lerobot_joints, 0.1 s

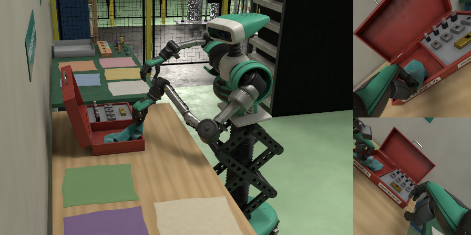R joints 93 106 -76 144 -111 50 -142, 417 -292 199, 24 4 -97, 96 17 24, 36, tips 15 21 124, 24 72 125, 6 73 125, -10 40 66, -21 39 60. L joints 55 17 -50 107 19 -99 52, 525 15 94, 0 0 -100, -100 1 0, 0, tips 14 -41 125, 24 -50 126, 7 -51 126, -10 -43 56, -22 -42 51. Torso joints 229. Base. Camera 859 1841 951, -25 -88 -41, -96 26 2
{"right_j1.pos": 92.6, "right_j2.pos": 106.2, "right_j3.pos": -76.3, "right_j4.pos": 143.8, "right_j5.pos": -111.2, "right_j6.pos": 50.2, "right_j7.pos": -142.1, "right_grip.pos": 37, "right_thumb_x.pos": 14.9, "right_thumb_y.pos": 21.4, "right_thumb_z.pos": 124.2, "right_index_x.pos": 24.0, "right_index_y.pos": 72.1, "right_index_z.pos": 125.4, "right_middle_x.pos": 6.0, "right_middle_y.pos": 72.6, "right_middle_z.pos": 125.2, "right_ring_x.pos": -9.8, "right_ring_y.pos": 39.9, "right_ring_z.pos": 66.2, "right_little_x.pos": -21.4, "right_little_y.pos": 38.8, "right_little_z.pos": 59.6, "left_j1.pos": 54.7, "left_j2.pos": 17.2, "left_j3.pos": -49.7, "left_j4.pos": 107.1, "left_j5.pos": 18.8, "left_j6.pos": -99.3, "left_j7.pos": 52.5, "left_grip.pos": 0, "left_thumb_x.pos": 14.5, "left_thumb_y.pos": -40.5, "left_thumb_z.pos": 124.9, "left_index_x.pos": 24.1, "left_index_y.pos": -49.6, "left_index_z.pos": 125.5, "left_middle_x.pos": 6.5, "left_middle_y.pos": -50.8, "left_middle_z.pos": 125.8, "left_ring_x.pos": -10.1, "left_ring_y.pos": -42.6, "left_ring_z.pos": 55.7, "left_little_x.pos": -21.9, "left_little_y.pos": -41.7, "left_little_z.pos": 50.8, "t1.pos": 228.8, "forward.pos": 0.0, "left.pos": 0.0, "turn_left.pos": 0.0}

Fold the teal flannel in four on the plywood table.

{"right_j1.pos": 92.6, "right_j2.pos": 106.2, "right_j3.pos": -76.2, "right_j4.pos": 143.9, "right_j5.pos": -111.3, "right_j6.pos": 50.2, "right_j7.pos": -142.0, "right_grip.pos": 37, "right_thumb_x.pos": 15.0, "right_thumb_y.pos": 21.2, "right_thumb_z.pos": 124.3, "right_index_x.pos": 24.0, "right_index_y.pos": 72.4, "right_index_z.pos": 125.4, "right_middle_x.pos": 6.0, "right_middle_y.pos": 72.6, "right_middle_z.pos": 125.2, "right_ring_x.pos": -9.9, "right_ring_y.pos": 40.0, "right_ring_z.pos": 65.6, "right_little_x.pos": -20.8, "right_little_y.pos": 38.6, "right_little_z.pos": 59.2, "left_j1.pos": 51.7, "left_j2.pos": 19.2, "left_j3.pos": -50.3, "left_j4.pos": 112.6, "left_j5.pos": 18.2, "left_j6.pos": -100.5, "left_j7.pos": 53.5, "left_grip.pos": 0, "left_thumb_x.pos": 19.8, "left_thumb_y.pos": -77.6, "left_thumb_z.pos": 105.2, "left_index_x.pos": 17.7, "left_index_y.pos": -32.4, "left_index_z.pos": 116.8, "left_middle_x.pos": 4.0, "left_middle_y.pos": -32.6, "left_middle_z.pos": 115.0, "left_ring_x.pos": -10.6, "left_ring_y.pos": -42.2, "left_ring_z.pos": 56.0, "left_little_x.pos": -21.5, "left_little_y.pos": -41.7, "left_little_z.pos": 50.8, "t1.pos": 228.8, "forward.pos": 0.0, "left.pos": 0.0, "turn_left.pos": 0.0}
